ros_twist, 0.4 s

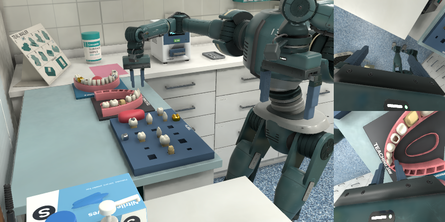R 383 -433 91, 1 0 -100, 93 -37 0, 28. L 391 329 251, 0 0 -100, 0 -100 0, 110. Base. Camera 953 765 530, -47 -79 -40, -85 52 -3

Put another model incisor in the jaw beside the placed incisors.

right_twist: {linear: {x: 0.040, y: 0.139, z: 0.028}, angular: {x: 0.00, y: -0.01, z: 0.06}}
right_gripper: {position: 0.028}
left_twist: {linear: {x: 0.000, y: 0.000, z: 0.000}, angular: {x: 0.00, y: 0.00, z: 0.00}}
left_gripper: {position: 0.110}
cmd_vel: {linear: {x: 0.000, y: 0.000}, angular: {z: 0.000}}
